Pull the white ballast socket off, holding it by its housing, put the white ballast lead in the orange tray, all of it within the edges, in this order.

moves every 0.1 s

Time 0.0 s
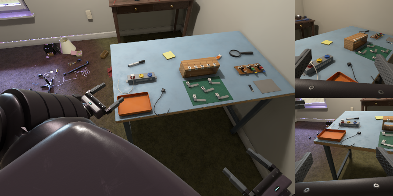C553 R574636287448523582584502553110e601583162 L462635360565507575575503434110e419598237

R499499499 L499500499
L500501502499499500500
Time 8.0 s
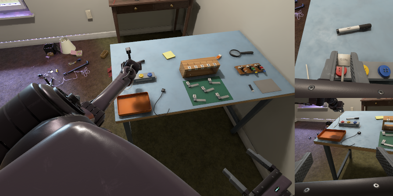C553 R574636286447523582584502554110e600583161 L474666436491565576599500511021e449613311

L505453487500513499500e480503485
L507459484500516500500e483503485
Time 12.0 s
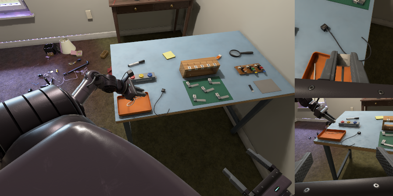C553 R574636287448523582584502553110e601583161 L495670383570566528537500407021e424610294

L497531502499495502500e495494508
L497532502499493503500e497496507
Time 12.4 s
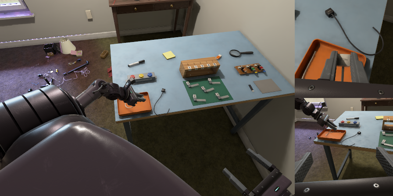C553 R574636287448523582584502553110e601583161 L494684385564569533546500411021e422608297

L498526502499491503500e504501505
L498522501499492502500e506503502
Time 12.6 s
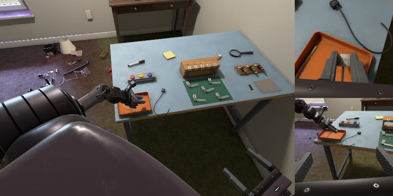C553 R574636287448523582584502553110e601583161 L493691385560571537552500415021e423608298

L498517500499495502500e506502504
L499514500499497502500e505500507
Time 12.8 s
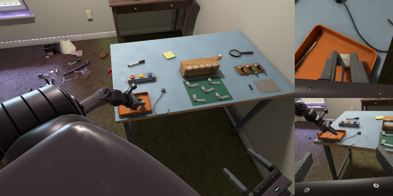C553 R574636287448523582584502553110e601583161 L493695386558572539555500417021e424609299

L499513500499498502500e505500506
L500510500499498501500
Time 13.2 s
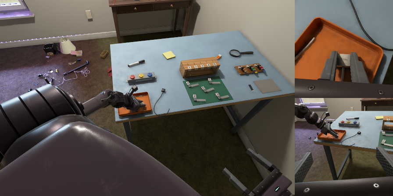C553 R574636287448523582584502553110e601583161 L493700386556573539558500418021e426609300

hold
hold
L499499499500500500510
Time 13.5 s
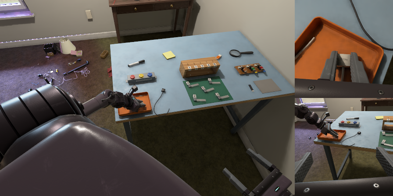C553 R574636287448523582584502553110e601583161 L493700386556573539558500418021e426609301

hold
hold
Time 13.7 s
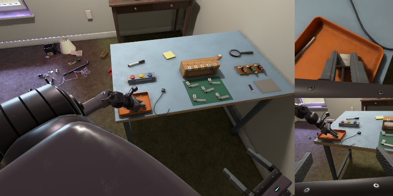C553 R574636287448523582584502553110e601583161 L493700386556573539558500418022e426609300

hold
hold
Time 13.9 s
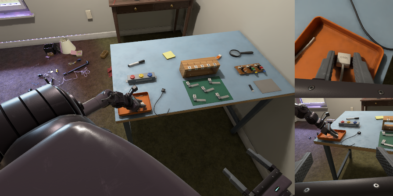C553 R574636287448523582584502553110e601583161 L493700386556573539558500418031e426609300

hold
L499495498
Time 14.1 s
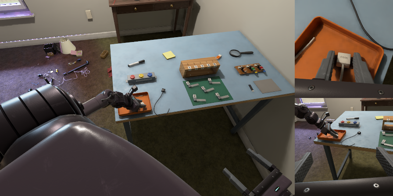C553 R574636287448523582584502553110e601583161 L493699386556573539558500418031e426609300

L497488497
L494480495501500500507
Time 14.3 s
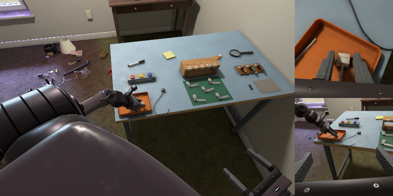C553 R574636287448523582584502553110e601583161 L492696385556573539558500418031e424608300

L491473493
L485468489500500500539
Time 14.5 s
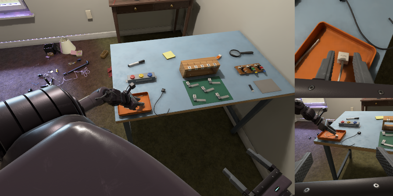C553 R574636287448523582584502553110e601583161 L489690384555573540558500418031e419606297

L478464484e471482483
L475463481500500500540e471480479
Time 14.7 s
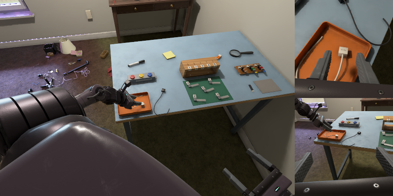C553 R574636287448523582584502553110e601583161 L484682380555573540558500418050e413602294

L476464482500500500540e473479480
L480470485500500500540
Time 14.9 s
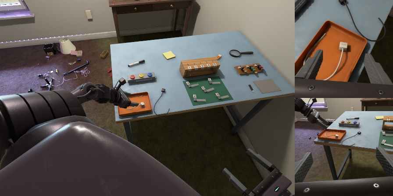C553 R574636287448523582584502554110e601583161 L479674376555573540558501419078e407597289

L486480489500501499539
L492488494
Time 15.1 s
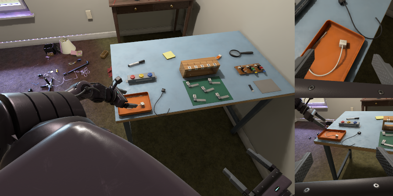C553 R574636287448523582584502553110e601583162 L477671375556573539557500418107e403594286

L496495497500500500500
hold
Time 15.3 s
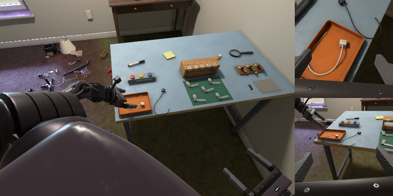C553 R574636287448523582584502553110e601583161 L476670374556573539558500418110e402593285

hold
L500500499
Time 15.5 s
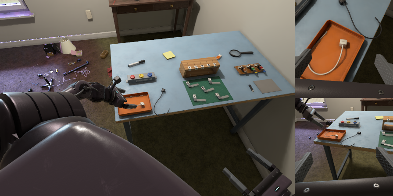C553 R574636287448523582584502553110e601583161 L476670374556573539558500418110e402593285

hold
hold
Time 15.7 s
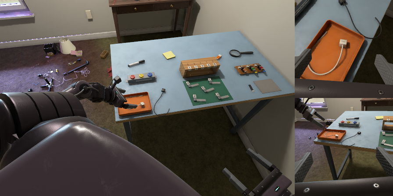C553 R574636287448523582584502553110e601583161 L476670374556573539558500418110e402593286

hold
hold
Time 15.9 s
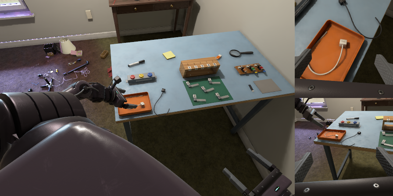C553 R574636287448523582584502553110e601583161 L476670374556573539558500418110e402593286

done
